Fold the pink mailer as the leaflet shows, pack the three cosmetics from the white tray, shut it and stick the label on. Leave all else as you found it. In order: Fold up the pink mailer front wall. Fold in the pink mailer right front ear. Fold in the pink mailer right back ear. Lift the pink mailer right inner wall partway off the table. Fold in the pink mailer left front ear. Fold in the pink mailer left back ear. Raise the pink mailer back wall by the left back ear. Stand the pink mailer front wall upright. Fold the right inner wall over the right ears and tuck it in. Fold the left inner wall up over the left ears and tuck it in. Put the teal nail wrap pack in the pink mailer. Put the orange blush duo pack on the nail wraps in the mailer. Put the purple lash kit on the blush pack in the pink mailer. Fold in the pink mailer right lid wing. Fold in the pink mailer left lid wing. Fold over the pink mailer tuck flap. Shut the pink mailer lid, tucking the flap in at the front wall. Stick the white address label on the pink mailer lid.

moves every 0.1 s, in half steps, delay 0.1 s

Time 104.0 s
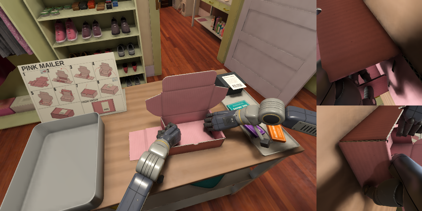C548 R555640346496580560403510480004t518552622i521571625m504570625r487568621l472570609e650594291 L499637339473545585404493473000t515465606i519451608m506454562r490457556l478458551e448630227

R536510502508504498500 L532512504506504502500e524516499
R524516503
R516522505 L510512501
R512524507t500518491i500491498m500495499l500499500
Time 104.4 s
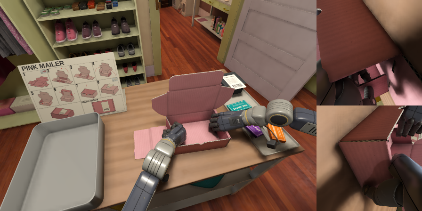C548 R559640345497580560402510482004t518551622i521571625m504570625r487568621l472570609e654594286 L503637340475545586403493475000t515465607i519451608m506454562r490457556l478458551e452632230

L506510500
R512522507510500497500
hold
hold
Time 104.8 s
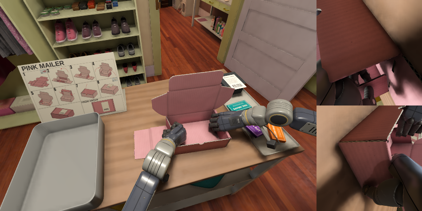C548 R559640345497580559402510482004t518551622i521571625m504570625r487568621l472569609e654594286 L503637340475545585403492475000t515465607i519451608m506454562r490457556l478458551e452633230

L502500500500500500500
hold
hold
hold
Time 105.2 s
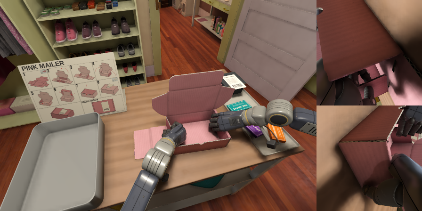C548 R559640345497580559402510482004t518551622i521571625m504570625r487568621l472569609e654594286 L503637340475546585403493475000t515465606i519451608m506454562r490457556l478458551e452632230

hold
L502500500500500500500
hold
hold
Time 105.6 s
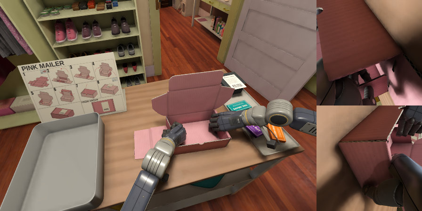C548 R559640345497580559402510482004t518551622i521571625m504570625r487568621l472569609e654594286 L503637340475547585403493475000t515465606i519451608m506454562r490457556l478458551e452632230

hold
R512524507 L504506500506500502500t500489493i502509493
Rt500515493i499492499r500498500 L506510502510500503500t500496498i501503498
Rt500514494i499493499m500496499 Lt500501500i500499500
Rt499513494 L504508502t500502500i499498501
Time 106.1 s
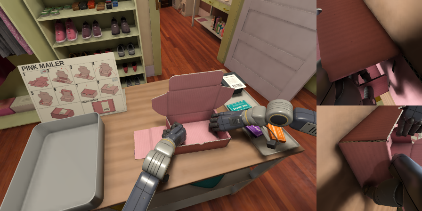C548 R559640345497580559402510482004t518551622i521571625m504570625r487568621l472569609e654594286 L503637340475545586403493475000t515465606i520451608m506454563r490457556l478458551e452633229

Rt499512494i500494499 L504506502506500502500t500504500i499497501
L502500502t500505500i499496500
Rm500497499 L502482500506500502500t501512499i498485499m500500502r500502504l501502503
Rt499511495 L502464498504500502500t501520499i498478499m500503505l500501503
